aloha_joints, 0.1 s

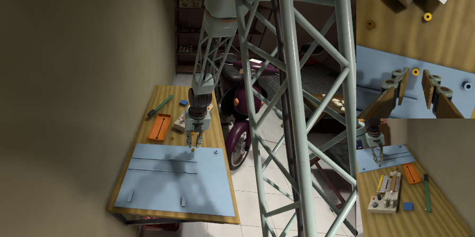R joints -17 35 129 0 15 10, 591 169 77, 1 0 -100, 12 -99 0, 31. Torso joints 145. Camera 63 217 760, 73 6 -68, 9 -100 0
[-0.293, 0.618, 2.253, -0.005, 0.261, 0.182, 0.17, 0.145]

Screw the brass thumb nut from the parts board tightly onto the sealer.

[-0.291, 0.622, 2.247, 0.002, 0.271, 0.105, 0.17, 0.145]
